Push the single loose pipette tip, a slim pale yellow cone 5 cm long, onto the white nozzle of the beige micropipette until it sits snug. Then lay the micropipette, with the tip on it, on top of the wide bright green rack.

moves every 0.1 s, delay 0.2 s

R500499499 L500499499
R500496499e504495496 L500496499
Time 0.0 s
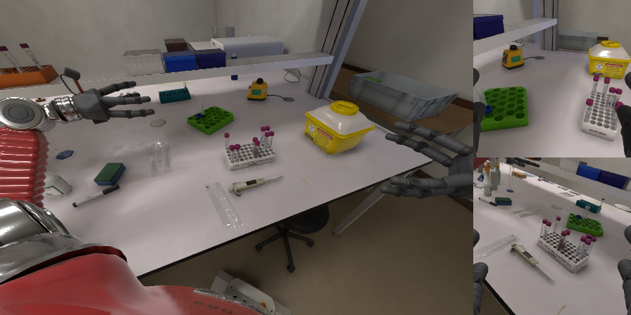C544 R581557310415511552548475584126t518426647i518574647m482574647r482426647e607608226 L425550369578507562562500421126t518574647i518426647m482426647r482574647e379599270

R500489499e510485489 L499489499e506496504
R500480499e514474486 L499480499e508490507
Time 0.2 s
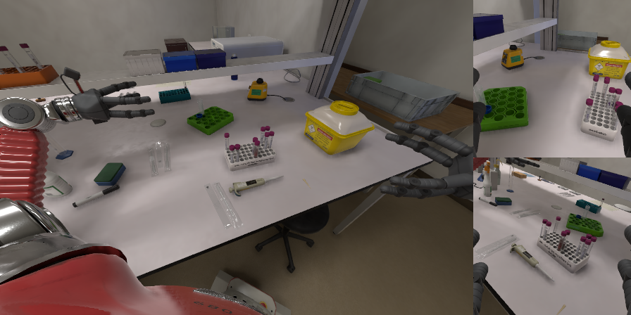C544 R581556310415511552548475584126t518426647i518574647m482574647r482426647e607607226 L425550369578507562562500422126t518574647i518426647m482426647r482574647e379599270

R500474499e514468487 L500474499e507484508
R499471500e513467490 L500471500e504480507
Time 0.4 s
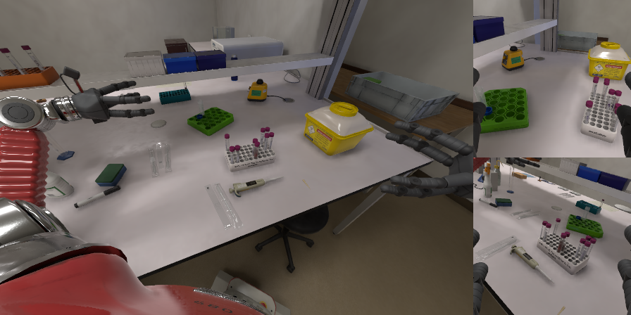C544 R581556310415511552548475584126t518426647i518574647m482574647r482426647e609607225 L425550369578507562562501422126t518574647i518426647m482426647r482574647e380601271

R499473500e510469491 L500474500e504480505
R500478500e507473492 L500478500e504482503
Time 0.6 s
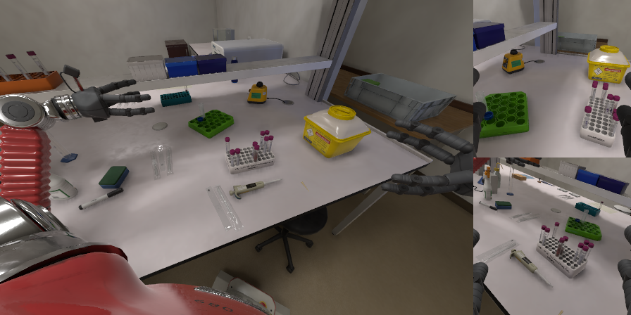C544 R581555311415511552548475584126t518426647i518574647m482574647r482426647e614603222 L425548370578507562562500422126t518574647i518426647m482426647r482574647e382601274

R500483499e505476491 L500482500e506485501
R500489499e503481490 L500489500e507489499
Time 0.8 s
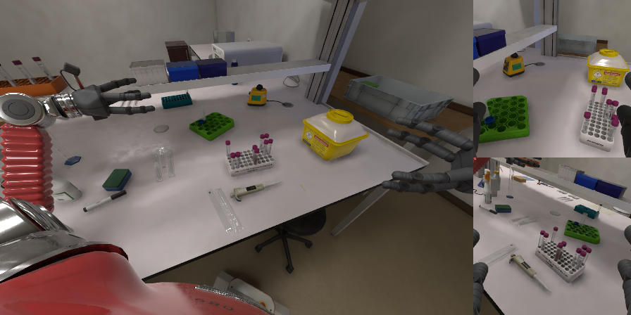C544 R581555311415511552548475584126t518426647i518574647m482574647r482426647e616602221 L426548370578507562562500422126t518574647i518426647m482426647r482574647e383602276

Re502489493 Le505495499
hold
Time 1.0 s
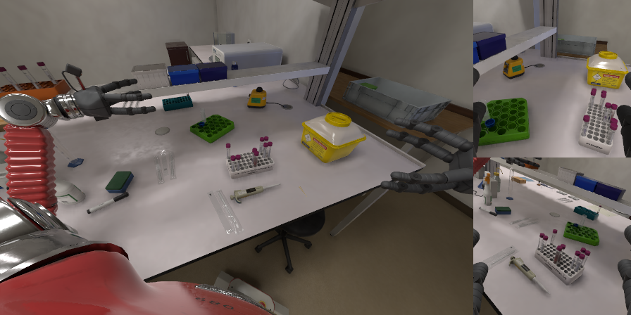C544 R582556311415511552548475584126t518426647i518574647m482574647r482426647e616602220 L426549370578507562562500421126t518574647i518426647m482426647r482574647e383603276

hold
hold
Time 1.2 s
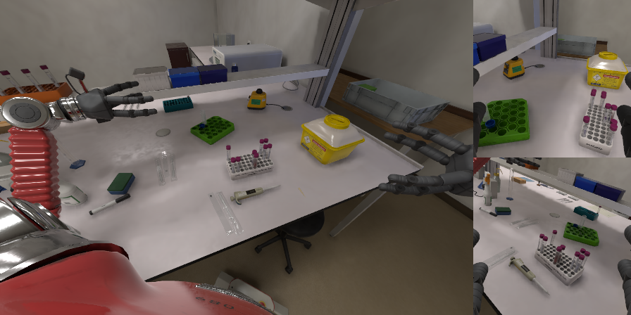C544 R582557312415511552548475584126t518426647i518574647m482574647r482426647e617601218 L426551371578507562562500422126t518574647i518426647m482426647r482574647e385604276

hold
hold
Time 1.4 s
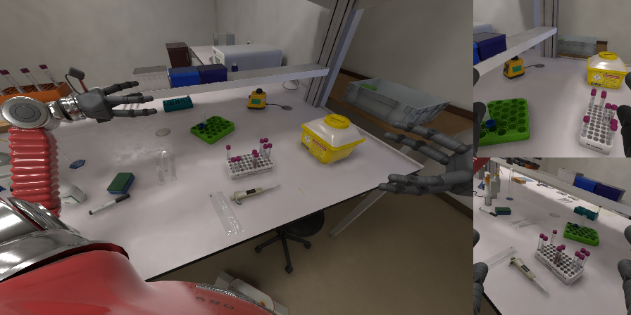C544 R582557312415511552548475584126t518426647i518574647m482574647r482426647e617601218 L426551371578507562562500422126t518574647i518426647m482426647r482574647e385603276

R500498500
hold
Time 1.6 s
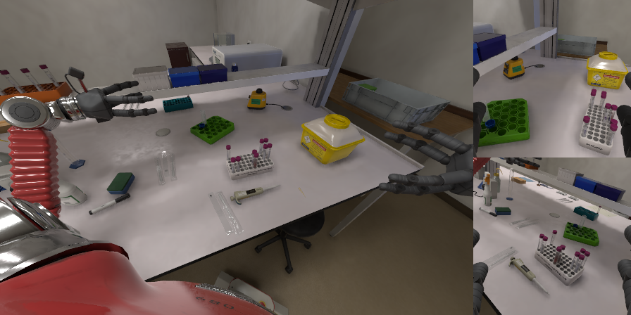C544 R582557312415511552548475584126t518426647i518574647m482574647r482426647e617601219 L426550371578507562562500422126t518574647i518426647m482426647r482574647e385603276

hold
hold
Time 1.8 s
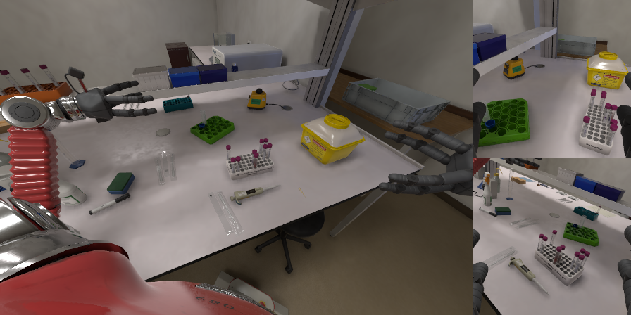C544 R582557312415511552548475584126t518426647i518574647m482574647r482426647e617601219 L426550371578507562562500422126t518574647i518426647m482426647r482574647e385603276

hold
hold
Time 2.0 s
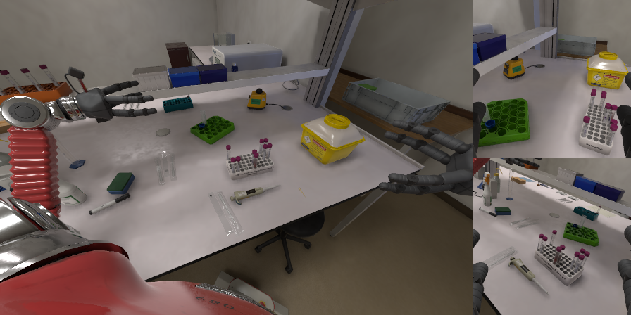C544 R582557312415511552548475584126t518426647i518574647m482574647r482426647e617601219 L426550371578507562562500422126t518574647i518426647m482426647r482574647e385603276

hold
hold
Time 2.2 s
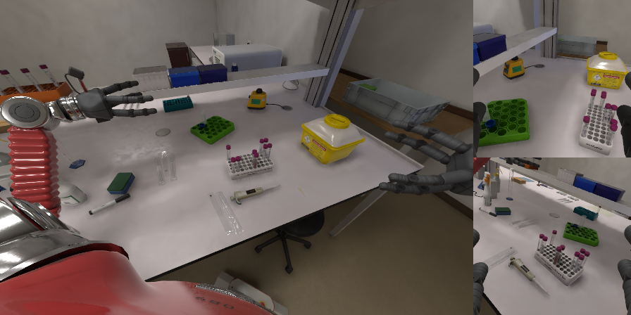C544 R582557312415511552548475584126t518426647i518574647m482574647r482426647e617601219 L426550371578507562562500422126t518574647i518426647m482426647r482574647e385603276

R496508507497502497500t500503500i500497500m500497500r500503500 L513501501506505504500t500496500i500504500m500504500r500496500
R493518516493504494500t500507500i500493500m500493500r500507500 L528503503512510508500t500493500i500507500m500507500r500493500
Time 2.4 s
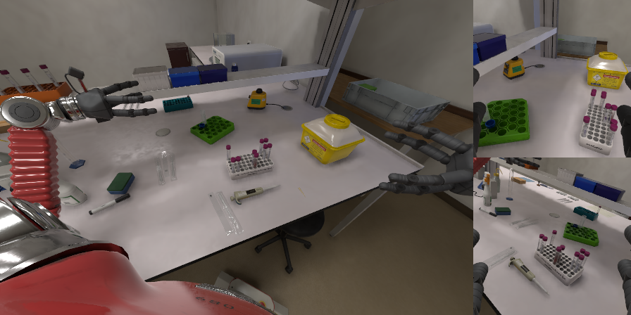C544 R582557312415511552548475584126t518426647i518574647m482574647r482426647e617601219 L426550371578507562562500422126t518574647i518426647m482426647r482574647e385603276

R491526523490506492500t500510500i500491500m500491500r500509500 L539505504516513511500t500490500i500510500m500510500r500490500
R490530526488507490500t500510500i500490500m500490500r500510500 L544506504518515512500t500490500i500510500m500510500r500490500
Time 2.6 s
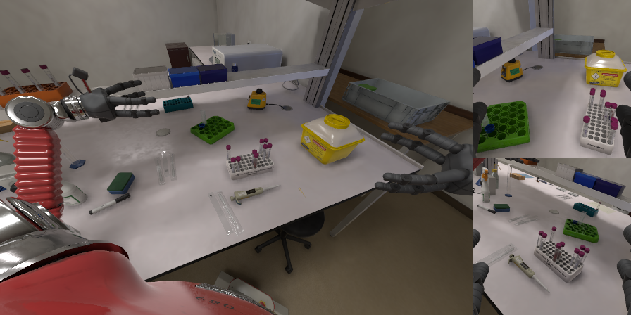C544 R580561315417517554550477584124t518430647i518570647m482570647r482430647e617600220 L432551371582507557556511418124t518570647i518430647m482430647r482570647e386604279

R489532525487508489500t500509500i500490500m500490500r500510500 L547506502521516512500t500491500i500510500m500510500r500490500
R490531524487509489500t500507500i500489500m500489500r500511500 L547506500521516511500t500493500i500510500m500510500r500490500
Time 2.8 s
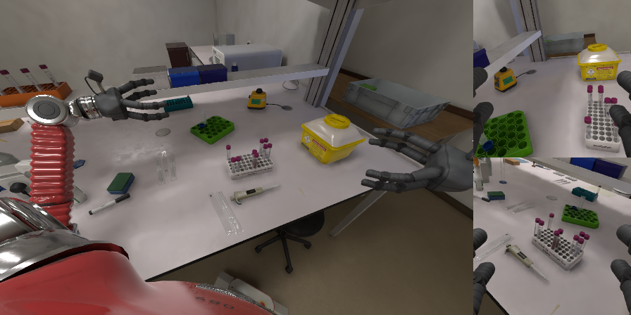C544 R578568321422527556552481583111t518437647i518564647m482564647r482436647e618599221 L441553372587507549545526415111t518563647i518437647m482437647r482563647e388604283

R491530522488510489500t500505500i500489500m500489500r500511500 L547507498522516510500t500495500i500511500m500511500r500489500
R491529520488510489500t500505500i500489500m500489500r500511500 L548507497522516509500t500495500i500511500m500511500r500489500
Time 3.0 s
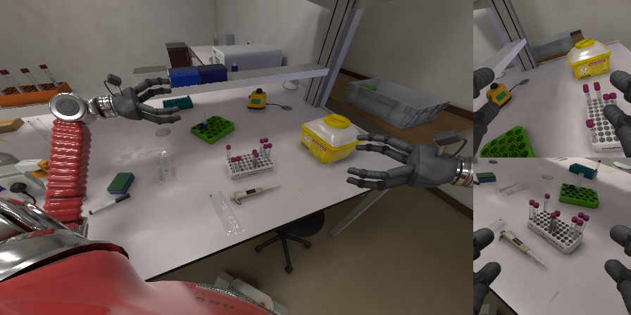C544 R576575326428539557556484581099t518442647i518557647m482557647r482443647e619597224 L451554372592508539532543416099t518558647i518443647m482443647r482557647e391604288

R492528517488510490500t500506499i500489498m500489498r500511498 L548508496522515509500t500494500i500511500m500511500r500489500
R493527515488510489500t500507500i500489494m500489494r500511494 L549511494524514510500t500493500i500511500m500511500r500489500
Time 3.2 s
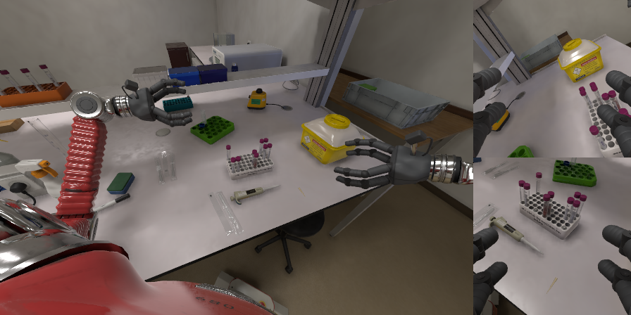C544 R575582330435549558561487579089t518445647i518550647m482550647r482450647e619596227 L462556371595508529519558421089t518555647i518450647m482450647r482550647e394604292

R494525513489510489500t500508499i500489489m500489489r500511489 L548514492524512511500t500492500i500512500m500512500r500488500
R494524511489511489500t500509498i500490487m500490487r500510487 L548517490524510512500t500492500i500512500m500512500r500488500
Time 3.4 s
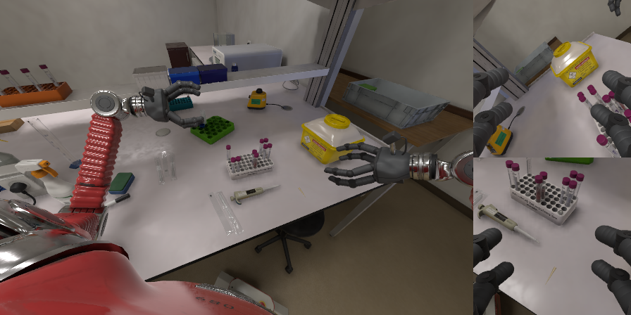C544 R573588334444559558565489575077t518449647i518543645m482543645r482457645e619595230 L472559370597511521507571430079t518551647i518456647m482456647r482544647e398604297

R494523508489512489500t500509494i500490490m500490490r500510490 L544521490524508514500t500491500i500512500m500512500r500488500
R495521506489511489500t500509490i500490494m500490494r500510494 L540523489523506516500t500491500i500505500m500505500r500495500
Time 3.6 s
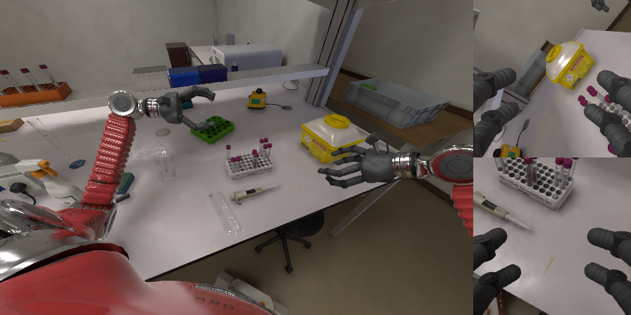C544 R573593336451566557569489572067t518453646i518537639m482537639r482463639e619594232 L480562368598515516498580441070t518547647i518461647m482461647r482539647e399605298

R495518504490511489500t500509488i500490498m500490498r500510498 L537525487522505518500t500491500i500504500m500504500r500496500
R496516502490512489500t500509490i500494499m500494499r500506499 L532525487521504519500t500490500
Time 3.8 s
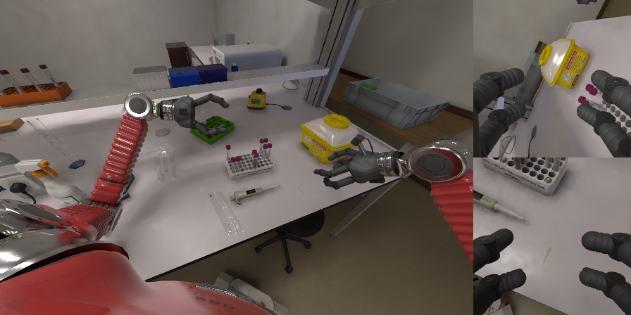C544 R572599338464576554575489565052t518461641i518529632m482529632r482471632e617593238 L492568365596525514483590460055t518540647i518469647m482469647r482531647e403605302

R495515499490512489500t500509494i500496499m500496499r500504499 L529525485521505520500t500495500e503496509
R496514498491512489500t500507498 L525524484521506520500
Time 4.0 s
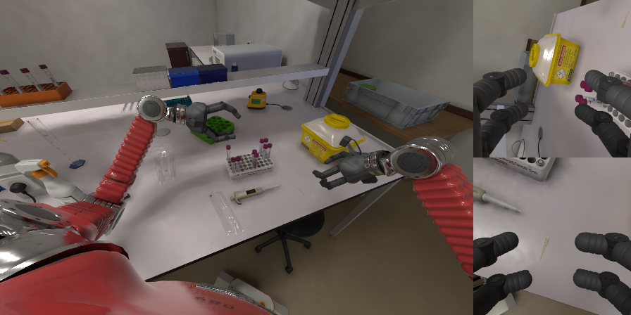C544 R571603339474582551579488560041t518468633i518524631m482524631r482476631e615593242 L499574363592535516469592475048t518534647i518470647m482470647r482530647e403604303

R496513496491512489500t500506500 L521524482520507520500t500495499i500509498m500509498r500491498
R496512496490511490500t500505500i500499500m500499500r500501500 L517522480518507520500t500497500i500501500m500501500r500499500
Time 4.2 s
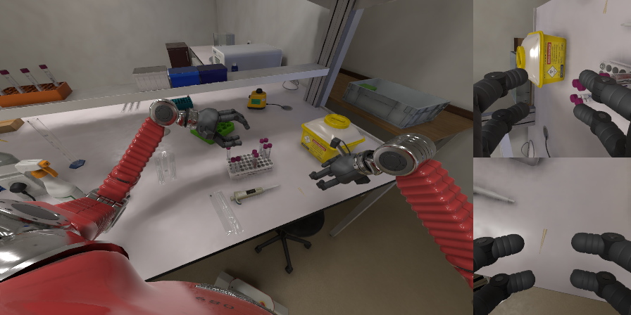C544 R571606338483586548582486555036t518472631i518523631m482523630r482477630e614592244 L503579360588543518459590487046t518532647i518470647m482470647r482530647e404603304

R496515499487510493500t500500499i500496499m500496499r500503499 L515521479518509521500i500499500m500499500r500501500
R496519504485509496500t500501498i500491497m500491497r500508497 L512520480517510521500
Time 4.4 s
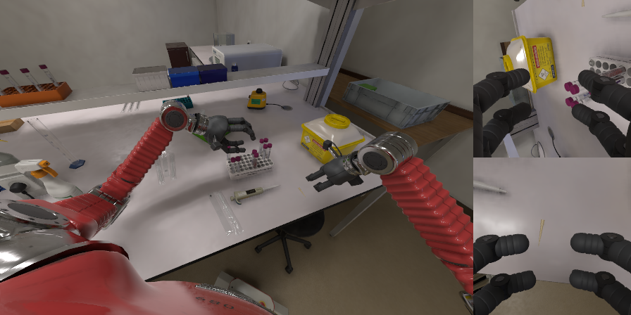C544 R570610337496591542586482547031t518476631i518523630m482523630r482477630e611592250 L508586356581555521443582505038t518529647i518475646m482475646r482525646e404601308

R495523508483508499500t500501500i500499500m500499500r500501500 L510520481516511521500
R494524510483507501500i500503501m500503501r500498501e482492526 L508519481515512522500
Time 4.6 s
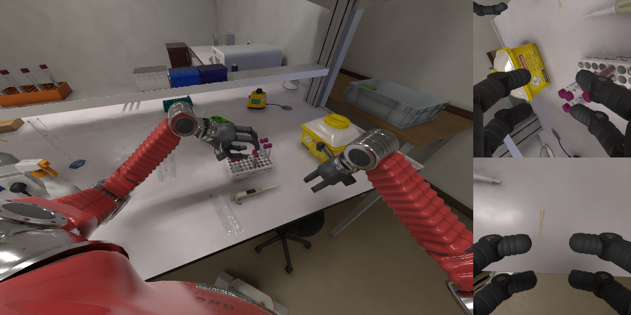C544 R570614338501595532589485543027t518476630i518519629m482519629r482480629e607591255 L510590352573564523432570520041t518529647i518472647m482472647r482528647e405598311

R495522509484506502500i500505502m500505502r500496502e487487524 L506518483514513522500
R497519509486505502500t500501500e487488521 L505517486513513522500
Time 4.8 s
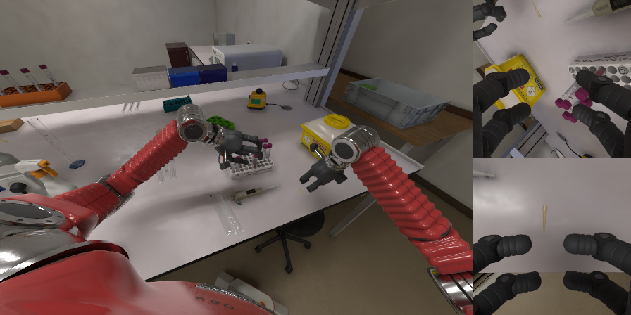C544 R569620340502598519591491540026t518477630i518519630m482519630r482480630e603590260 L512595348564573525424556533042t518529647i518471647m482471647r482529647e408596315

R497515507489504502500 L505517488512514522500
R497512505492503501500 L505517489511515522500
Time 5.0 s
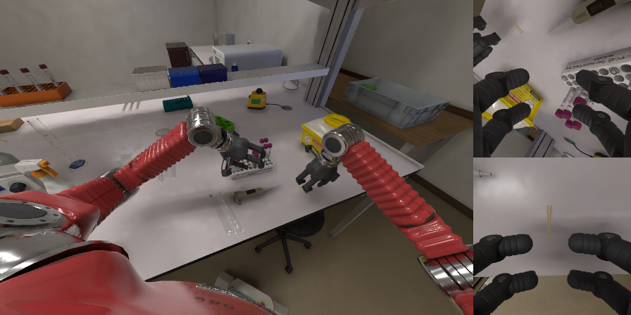C544 R568624341501600508593496537028t518477631i518522630m482522630r482479630e601587265 L513599345554579527420539545042t518529647i518471647m482471647r482529647e411594319

R498506502495502500500 L505517491509515523500
R499501500 L505517492508515523500
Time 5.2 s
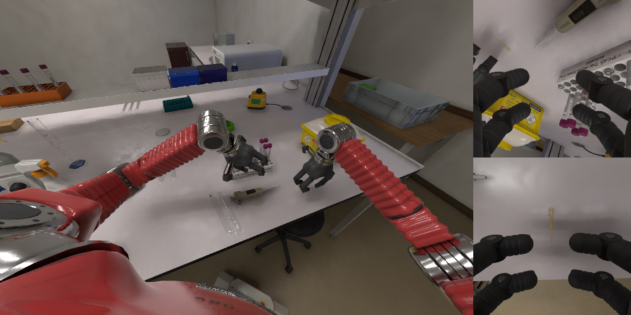C544 R567627342500600502594499535028t518478630i518522631m482522631r482478630e598586267 L513604343544585529421522557042t518529647i518471647m482471647r482529647e416593322

L505517493507516522500e526488517
L505517493506517522500e522476522
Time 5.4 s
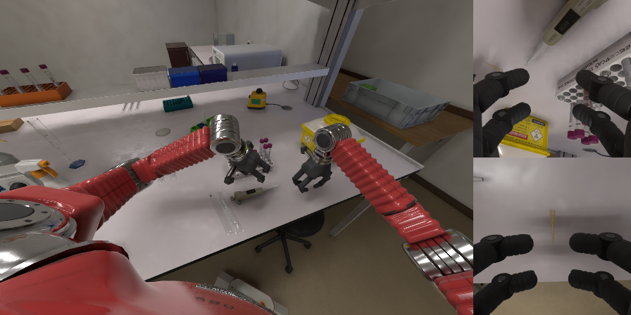C544 R567628342500600499594500534028t518478630i518522631m482522631r482478630e597586268 L514608341532590530425505566042t518529647i518471647m482471647r482529647e422591326

L505517493504517522500e523467525
L505517493503517523500e527463525
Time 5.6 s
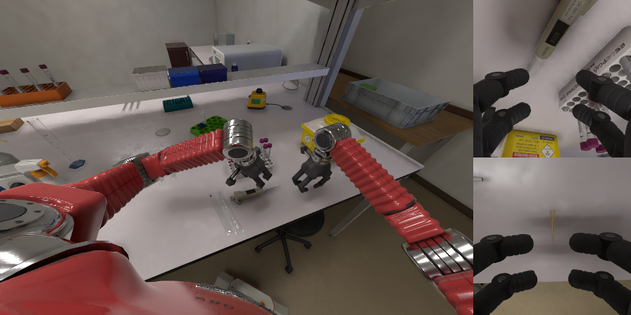C544 R567628342500600500594500534028t518478630i518522631m482522631r482478630e597586268 L515611340522593531434490575042t518529647i518471647m482471647r482529647e426586330

L505517494501516522500e528467520
L504515494500516520500e529470516
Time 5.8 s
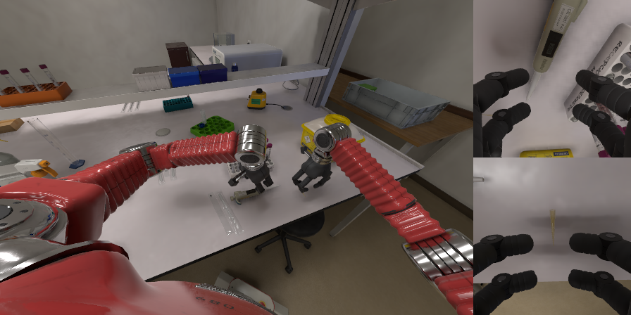C544 R567628343500600500594500534028t518478630i518522631m482522631r482478630e597586268 L516616339510594531447478582042t518529647i518471647m482471647r482529647e432579335

L503512495499513516500e525476511
L502509496499509512500e521482507
